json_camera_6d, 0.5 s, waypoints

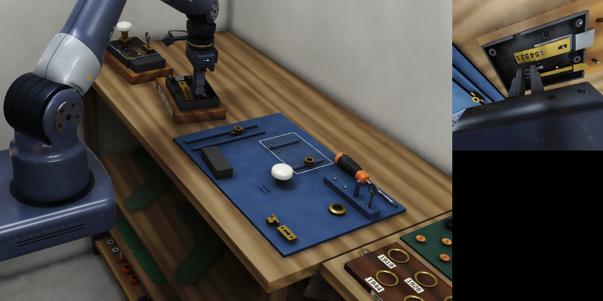R -75 -169 1561, -7 84 53, -33 -52 79, 13. Base. Camera 755, 7 -84 -53
{"arm": {"position": [-0.075, -0.169, 1.561], "rotation": [-0.943, 0.119, -0.311, -0.326, -0.523, 0.788], "gripper": 0.013}, "base": [0.000, 0.000, 0.000]}

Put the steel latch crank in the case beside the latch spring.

{"arm": {"position": [-0.076, -0.162, 1.566], "rotation": [-0.944, 0.116, -0.308, -0.322, -0.524, 0.788], "gripper": 0.000}, "base": [0.000, -0.001, -0.001]}
